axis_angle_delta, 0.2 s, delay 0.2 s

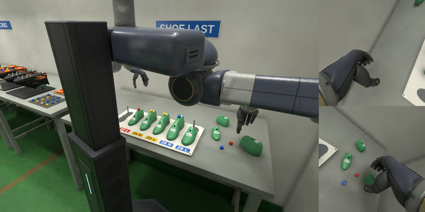R 409 -284 123, -1 0 -100, 98 21 -1, 64, tips 15 7 124, 21 86 125, 4 86 126, -12 86 122, -28 88 109. L 421 381 156, 0 0 -100, -94 34 0, 60, tips 15 -9 125, 21 -84 125, 4 -84 125, -12 -85 122, -28 -87 109. Base. Camera -311 -438 545, 67 59 -45, 66 -75 0

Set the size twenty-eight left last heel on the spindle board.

right position: 2.9 -5.3 -2.5; rotation: -0.01 -0.02 -1.00 22.3; gripper: 6.4; thumb: 0.0 -0.1 0.0; index: 0.0 0.0 0.0; middle: 0.0 0.0 0.0; ring: 0.0 0.0 0.0; little: 0.0 0.0 0.0
left position: 0.0 0.0 0.0; thumb: 0.0 0.1 0.0; index: 0.0 0.0 0.0; middle: 0.0 0.0 0.0; ring: 0.0 0.0 0.0; little: 0.0 0.1 0.0
base: 0.0 0.0 0.0
